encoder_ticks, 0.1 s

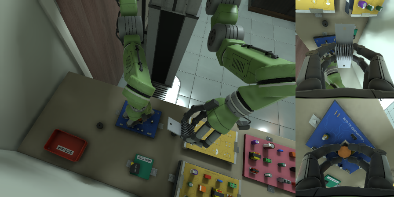R joints -25 7 47 54 51 -136 -59, 517 5 25, 0 0 -100, -71 70 0, 15, tips 18 -17 131, 18 15 131, -18 14 131, -18 -15 131. L joints 12 -12 80 57 81 -137 -127, 563 182 204, 34 -41 -85, 94 8 34, 38, tips 18 26 146, 18 -28 146, -18 -28 146, -18 26 146. Torso joints 745. Base. Camera 706 68 658, -41 -8 -91, -30 95 5
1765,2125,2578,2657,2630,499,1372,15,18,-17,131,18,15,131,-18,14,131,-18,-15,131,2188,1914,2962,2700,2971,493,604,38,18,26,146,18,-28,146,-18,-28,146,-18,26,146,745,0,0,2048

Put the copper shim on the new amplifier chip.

1765,2126,2578,2657,2630,500,1371,0,18,-13,129,18,8,127,-18,8,127,-18,-8,128,2188,1915,2962,2699,2971,493,605,23,18,-1,136,18,8,131,-18,8,131,-18,-8,132,745,0,0,2048
